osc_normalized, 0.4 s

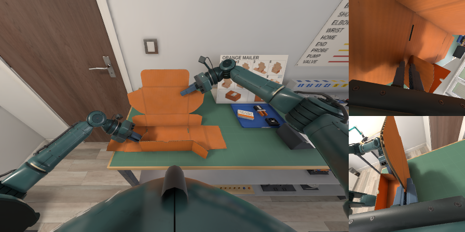R 569 -40 1050, -10 87 -49, 99 2 -16, 3. L 424 160 875, 1 -70 -71, 2 -71 70, 11. Base. Head 0 45. Camera 109 0 1354, 71 0 -71, 0 -100 0

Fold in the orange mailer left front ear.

[0.000, 0.000, 0.000, 0.000, 0.000, 0.000, 1.00, -0.129, -0.253, 0.002, 0.000, 0.000, 0.000, 0.79, 0.000, 0.000, 0.000, 0.000, 0.000]
